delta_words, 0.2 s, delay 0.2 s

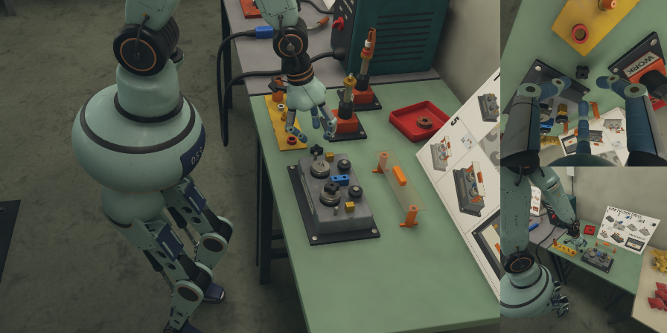R 152 754 933, 28 96 -5, 89 -24 38, 45, tips 0 -31 147, 26 16 146, -27 15 146. Base. Camera 828, 0 68 73, 100 0 0

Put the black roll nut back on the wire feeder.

R right 3 down 8 tipaway 2 cw 3 tipleft 5 close 10t500506498i493495498m507496498
